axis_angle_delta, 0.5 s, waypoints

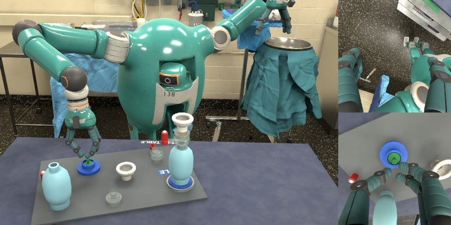R 397 -449 78, 11 1 -99, 45 89 6, 10, tips 0 -15 146, 12 16 148, -12 9 145. L 256 357 360, 0 -1 -100, 0 -100 1, 126, tips 0 75 145, 12 -74 147, -12 -74 147. Base. Camera 1297 -594 647, -81 39 -44, 42 91 1

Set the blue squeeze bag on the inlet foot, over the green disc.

right position: 12.8 -10.1 8.4; rotation: 0.04 0.22 -0.97 28.2; gripper: 8.4; thumb: 0.0 -3.7 0.0; index: 0.0 3.5 -0.1; middle: 0.0 4.1 0.2
left position: 0.0 0.0 0.0
base: 0.0 0.0 0.0
